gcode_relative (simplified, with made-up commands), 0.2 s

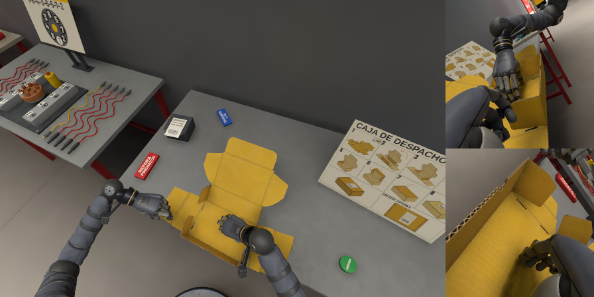R 477 5 817, 18 1 -98, 1 100 2, 84, tips 13 -3 124, 19 96 126, 4 95 125, -13 98 122, -28 96 107. L 397 255 876, -2 -41 -91, -25 89 -39, 26, tips 16 -19 106, 16 -75 107, 6 -43 74, -10 -40 66, -21 -39 60. Base. Camera 315 -111 1702, 46 31 -83, 45 -89 -8

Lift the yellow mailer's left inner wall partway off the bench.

T1 G91 G1 X0.0 Y0.0 Z0.0 A0.0 B0.0 C0.0 S68.1
T1 M100 (thumb) -0.5 -0.4 -0.3
T1 M100 (index) 0.0 -1.1 0.0
T2 G91 G1 X11.4 Y39.6 Z-24.8 A-4.7 B-2.7 C-4.4 S25.9
